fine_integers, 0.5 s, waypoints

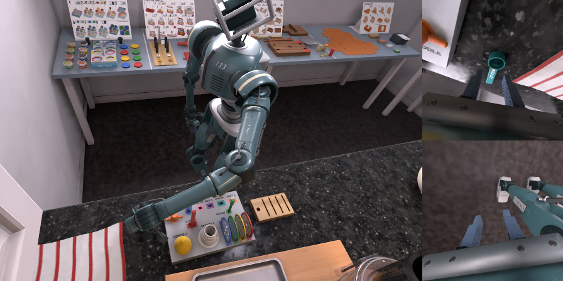R 3 -334 478, -8 26 -96, -21 94 28, 40. L 557 377 953, 7 -42 -90, 99 16 0, 39. Base. Camera 584 772 1814, -37 -55 -74, -89 44 12
288,-33449,47817,3461,-30455,-4245,4035,55674,37738,95307,17963,21162,-4061,3886,0,0,0

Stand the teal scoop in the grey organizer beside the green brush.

288,-33441,47813,3461,-30455,-4250,4035,55855,36755,93107,17967,21192,-3970,3886,-1,-11,-2
